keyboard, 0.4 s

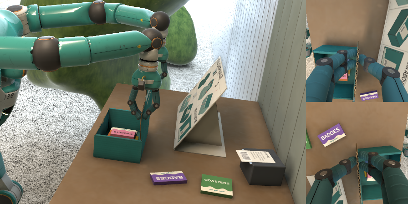R 23 527 1210, -1 100 -2, -99 -1 15, 1, tips 0 -8 146, 12 10 147, -12 10 147. L 55 527 1527, 0 100 4, 100 1 -8, 0, tips 0 10 146, 12 -8 147, -12 -8 147. Base. Camera 728, 4 37 93, 99 -10 0

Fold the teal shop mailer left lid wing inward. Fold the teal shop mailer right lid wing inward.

R> a22 f1 w11 k1 e28 x1 thumb 0 7 -3 index 0 -4 -2 middle 0 -3 -1 L> a23 s6 q28 thumb 0 -8 -6 index 0 8 -5 middle 0 6 -4
